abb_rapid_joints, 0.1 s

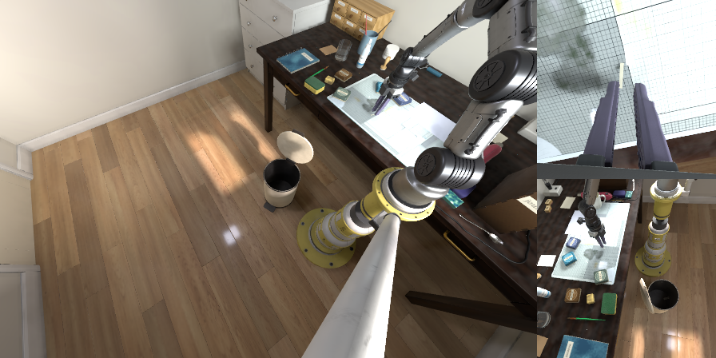R joints 44 30 34 81 0 35 -115, 329 -323 777, 0 0 -100, -94 34 0, 15. Camera 52 466 1386, 37 -25 -89, -55 -84 0
MoveAbsJ [44.4,29.6,34.1,81.1,-0.1,35.1,-114.5], vmax, fine, tool0;
g_MoveTo 15.0;

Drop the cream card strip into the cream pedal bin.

MoveAbsJ [44.3,30.4,34.2,80.5,-0.1,34.8,-114.9], vmax, fine, tool0;
